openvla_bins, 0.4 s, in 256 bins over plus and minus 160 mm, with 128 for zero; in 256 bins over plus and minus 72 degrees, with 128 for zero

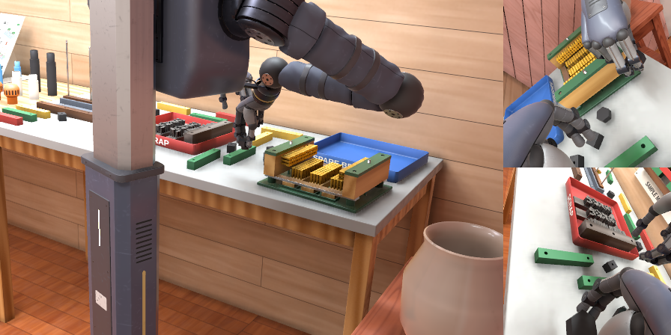R -15 -70 1594, -6 94 32, -42 -32 85, 28, tips 15 26 124, 24 68 125, 6 68 125, -9 40 60, -21 40 55. L -52 -172 1755, -6 94 32, -82 -23 52, 44, tips 15 -19 124, 24 -77 125, 6 -78 125, -10 -40 65, -21 -39 59. Base. Camera 561, 6 -94 -32

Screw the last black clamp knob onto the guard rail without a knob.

176 112 107 129 96 117 35 128 128 128 128 128 128 128 128 128 128 128 127 128 129 126 153 152 116 130 96 118 131 128 133 129 128 125 128 128 125 129 128 128 129 128 128 129 128 128 128
